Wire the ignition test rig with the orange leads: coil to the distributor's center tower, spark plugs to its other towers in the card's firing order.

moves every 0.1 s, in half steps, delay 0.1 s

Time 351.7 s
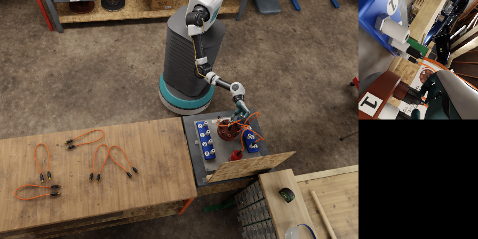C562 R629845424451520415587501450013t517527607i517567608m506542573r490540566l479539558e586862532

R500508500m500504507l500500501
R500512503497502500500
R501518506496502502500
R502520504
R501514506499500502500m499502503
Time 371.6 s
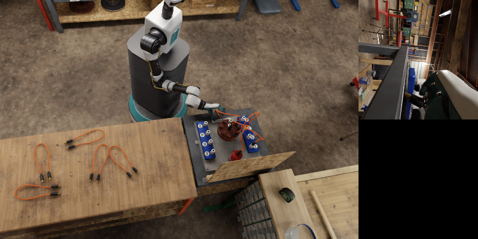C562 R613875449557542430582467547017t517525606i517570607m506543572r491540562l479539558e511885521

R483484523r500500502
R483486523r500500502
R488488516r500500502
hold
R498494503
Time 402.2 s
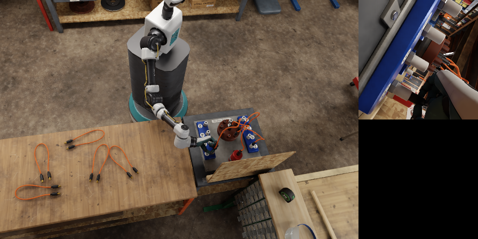C562 R598858385577517439562500579001t518535604i518558606m506544570r490541563l479539557e503849462

Rm500500497l501501498
R498496506i507472478m500500497r500500497l500500498
R501494506m500500497l500500498
R501490506498500499500t504527480m500500497r500501497l500500498
R501484508
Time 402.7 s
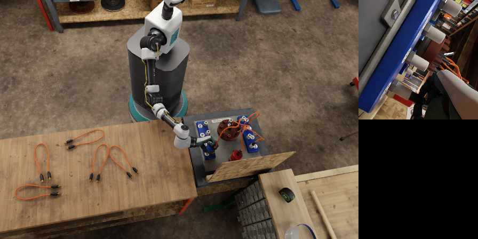C562 R598858385577518439562500579000t518537605i518559607m506544566r490540559l479540554e503849462

Rm500501498r500501498l500501498
R500484507
hold
Rm500500499r500501499l500501499
hold
R500488507t501515491i503483490
R499492504t500499500i500499500m500500501r500499501l500499501
R499496504t500498500i499502500
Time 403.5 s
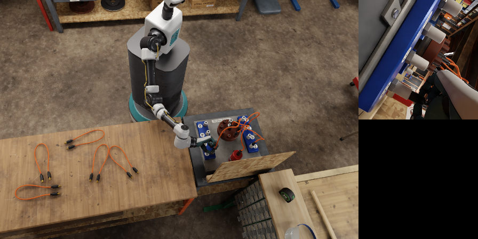C562 R598857385577517439562501579001t519536605i519559607m506545563r490542556l478541551e502849462

Rt500497501i499504500
R497496508t499492500i499508499m500499503r500499502l501500502
R491494513t498490501i499508500m500499505r500500504
R477490521i499505500m500499507r500499503l501499505
R468484526t499497500m500500506r499501504l500499503
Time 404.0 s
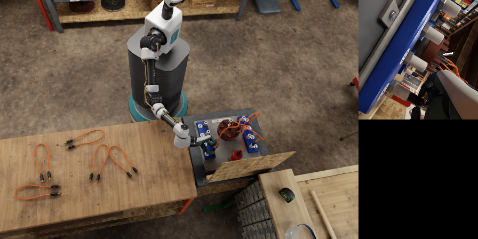C562 R597857386578517439562500579013t518528606i517567607m506544566r490541559l479540553e501849462

R463480530m500500505r499500504
R465476531t500501500l500500502
R474480526m500500502r500500502
R488488513r500500502
Rl500500502
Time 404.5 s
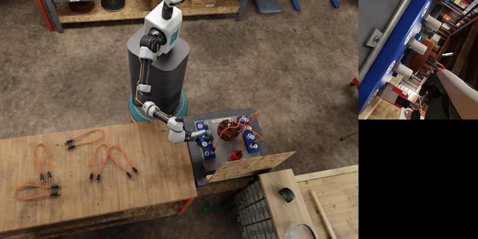C562 R589853393577517439562501578016t517525606i517569607m506544573r490541564l478539558e486849463

hold
hold
R487496511511504505500t499494500i499506500
R474498518525506510500t498486508i498516511l501500500
R466498522535510513500t498483515i498519517
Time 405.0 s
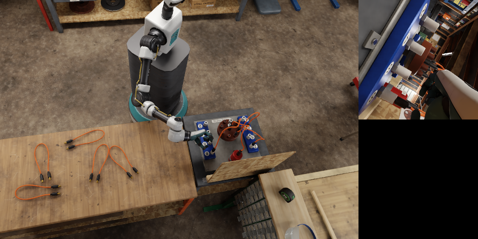C562 R588853393577520439563499578018t517524606i517570607m506544574r490541566l478539559e484849463

R463500520541514515500t499485515
R461500516544518517500
R462500512545522516500
R464500508545524516500
R465502507545526516500
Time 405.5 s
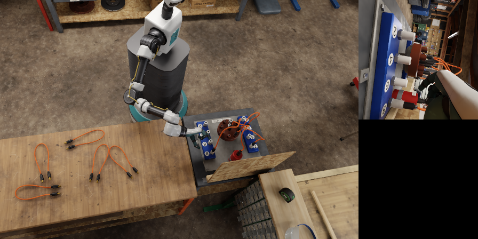C562 R578855397564551442574482565047t515504623i515589624m506544574r490541566l479539559e473844462

R466502502545528516500
R468500499545530513500
R469500495543532512500
R470502490542534511500
R472502487540536509500
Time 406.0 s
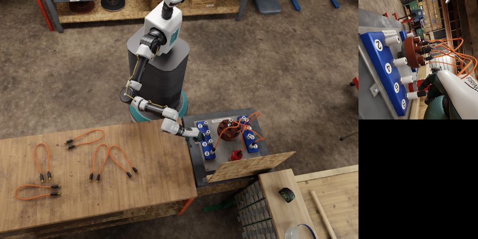C562 R569858397542579455589472535047t515504623i515589624m506544574r490541566l479539559e469839461

R472504484540538509500
R475504484537538510500
R474504481536540509500
R475502477535542506500
R474504474534544505500
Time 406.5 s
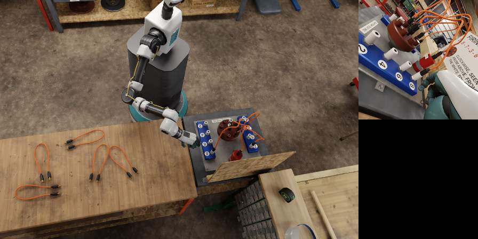C562 R560861393522595477596475489047t515504623i515589624m506544574r490541566l479539559e474840460

R476504472532544504500
R477504471531544505500
R479504467529546504500
R480506466528548503500
R480506463524548500500
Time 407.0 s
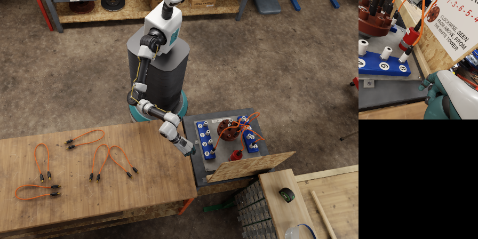C562 R555863386514599497586486451047t515504623i515589624m506544574r490541566l479539559e481842459

R478502462523546499500
R482502467520540500500
R487502473514532501500
R493500485506518502500
hold
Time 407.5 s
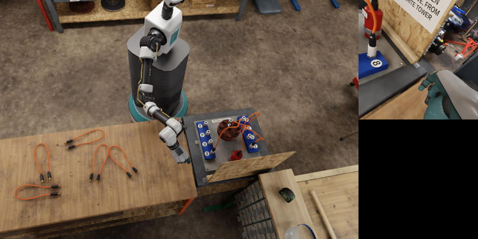C562 R550865377515598511561500421047t515504623i515589624m506544574r490541566l479539559e492842458

hold
R499496504498500499500
hold
hold
B500499499
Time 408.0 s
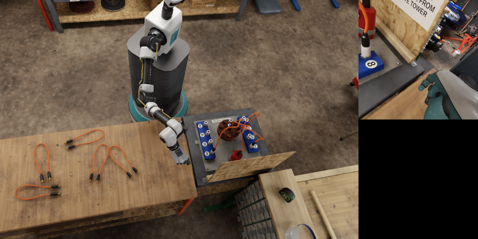C562 R550865376516598511559500419047t515504623i515589624m506544574r490541566l479539559e492842458

B499495496
B498489491
B497483485
B496478480
B495473476
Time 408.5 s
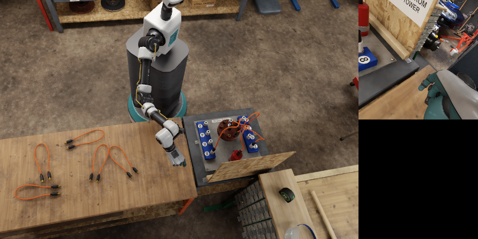C562 R543865372516598511557500418047t515504623i515589624m506544574r490541566l479539559e486842455

B494468472
B493464469
B492460465
R498496503 B491457463
B491455460
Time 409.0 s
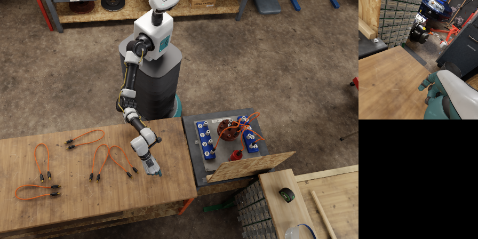C562 R508865357517598509547500412047t515504623i515589624m506544574r490541566l479539559e461842447

B491453458
B490452458
B490452458
B490452458
B491454459
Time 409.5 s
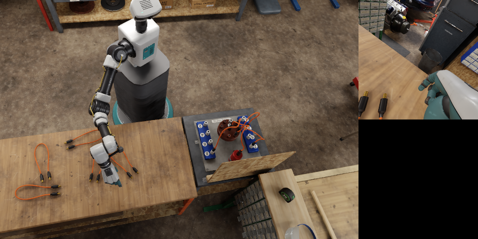C562 R455865343518598506533500406047t515504623i515589624m506544574r490541566l479539559e423842439

B491456461
B491459463
B492461466
B493464469
B494469473
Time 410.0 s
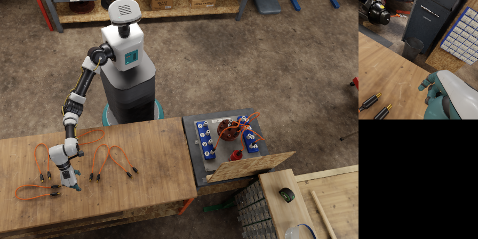C562 R405865338519598503520500402047t515504623i515589624m506544574r490541566l479539559e387842437

B495474477
B497479482
B498485487
B498490491
hold
